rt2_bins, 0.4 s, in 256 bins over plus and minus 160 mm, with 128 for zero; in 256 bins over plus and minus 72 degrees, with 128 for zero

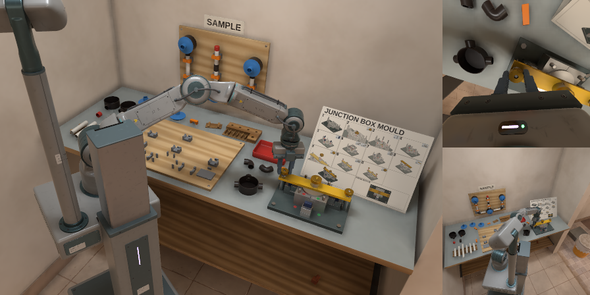R -252 -593 960, 0 1 -100, -53 -85 -1, 31. Base. Camera -1020 278 1868, 65 -48 -58, -57 -82 4

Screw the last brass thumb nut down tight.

0 128 128 128 127 129 48 255 128 128 128
